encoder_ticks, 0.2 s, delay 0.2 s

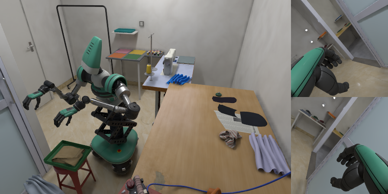R joints 47 15 -13 119 12 -81 15, 626 -150 981, 50 8 -86, 85 11 51, 43, tips 15 18 125, 21 76 125, 4 76 125, -12 77 122, -27 79 109. L joints 61 67 -36 128 43 -60 45, 578 200 977, 46 -11 -88, -86 18 -47, 52, tips 15 -13 124, 21 -80 125, 4 -80 125, -12 -81 122, -27 -83 109. Torso joints 155. Base. Camera 946 1230 1731, -66 -55 -51, -63 77 -1
2586,2219,1903,3407,2186,1131,2216,43,15,18,125,21,76,125,4,76,125,-12,77,122,-27,79,109,2745,2809,1638,3505,2535,1367,2563,52,15,-13,124,21,-80,125,4,-80,125,-12,-81,122,-27,-83,109,155,0,0,2048

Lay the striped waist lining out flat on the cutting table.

2589,2218,1899,3406,2182,1130,2217,43,15,18,125,21,76,125,4,76,125,-12,77,122,-27,78,109,2742,2813,1639,3504,2537,1373,2564,52,15,-14,124,21,-81,125,4,-80,125,-12,-81,122,-27,-83,109,155,0,15,2087
